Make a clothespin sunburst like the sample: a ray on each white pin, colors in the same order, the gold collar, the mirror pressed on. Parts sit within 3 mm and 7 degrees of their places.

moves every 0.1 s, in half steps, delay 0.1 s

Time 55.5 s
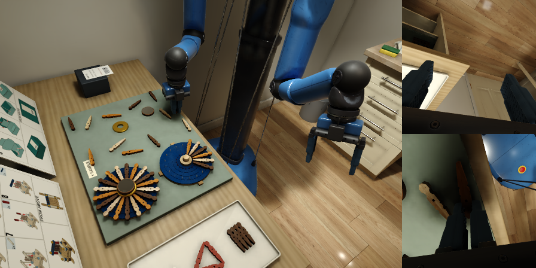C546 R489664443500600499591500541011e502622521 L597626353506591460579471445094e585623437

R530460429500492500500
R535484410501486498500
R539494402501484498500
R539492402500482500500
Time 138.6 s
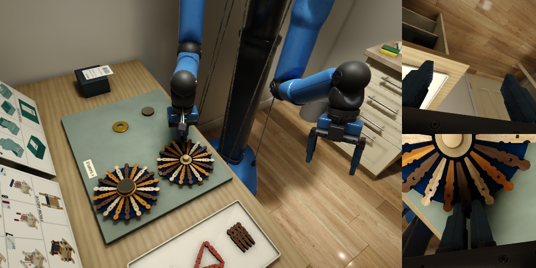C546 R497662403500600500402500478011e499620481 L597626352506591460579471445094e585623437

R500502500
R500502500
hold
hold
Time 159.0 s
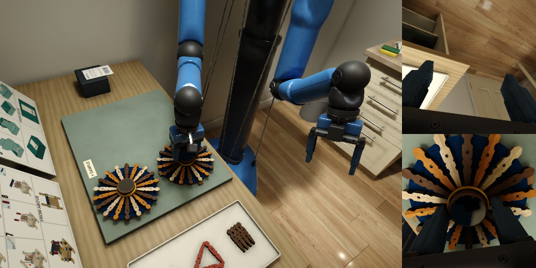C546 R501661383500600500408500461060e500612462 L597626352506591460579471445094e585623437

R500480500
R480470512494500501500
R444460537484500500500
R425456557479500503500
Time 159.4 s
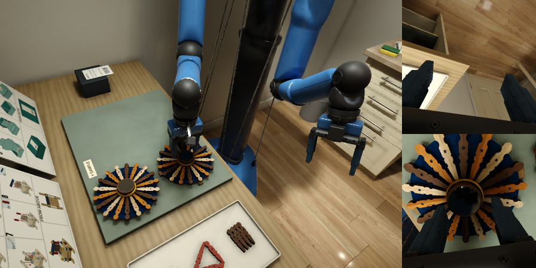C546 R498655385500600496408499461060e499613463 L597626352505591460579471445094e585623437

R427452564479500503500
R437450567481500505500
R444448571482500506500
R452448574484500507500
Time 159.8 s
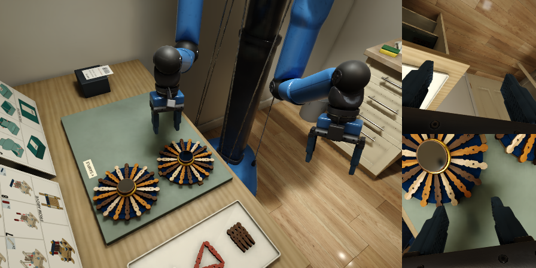C546 R482644399497598480408490462060e496620480 L596626353506591460579471445094e585623437

R458446577484500510500
R467452569487500510500
R479468550492500506500
R488482527496500502500
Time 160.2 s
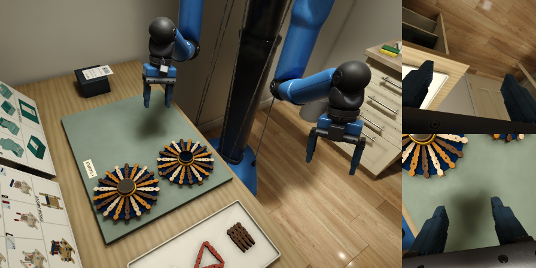C546 R474633414491595469409480464060e497622495 L597626353505591460579471445094e585623437

R495494509499500502500
hold
hold
hold
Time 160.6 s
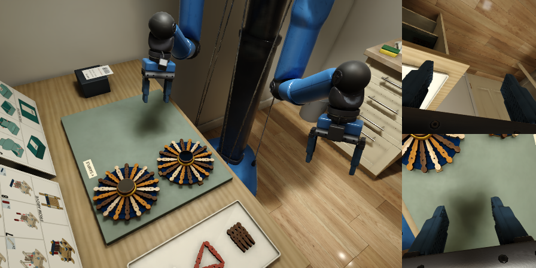C546 R473632416490594468409479464060e497623498 L597626352506591460579471445094e585623437

hold
hold
hold
hold
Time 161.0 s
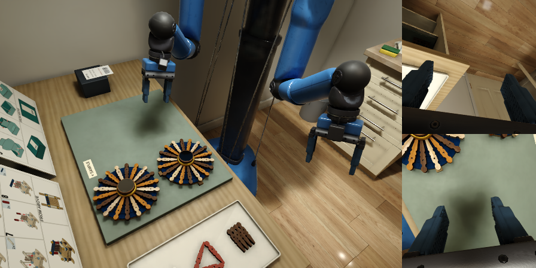C546 R473632417490594468409479464060e497623498 L597626353506591460579471445094e585623437

hold
hold
hold
hold
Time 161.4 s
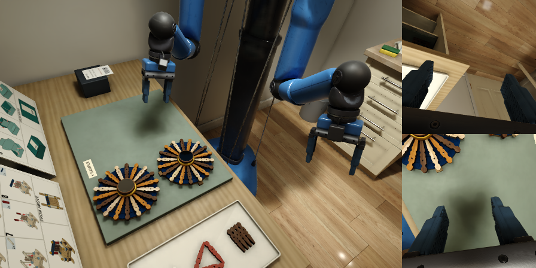C546 R473632416490594468409479464060e497623498 L597626352506591460579471445094e585623437

hold
hold
hold
hold
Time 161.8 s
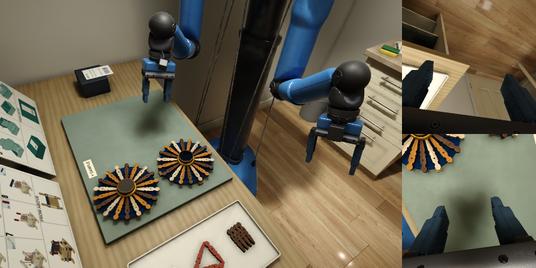C546 R473632416490594468409479464060e497623498 L597626352506591460579471445094e585623437

done
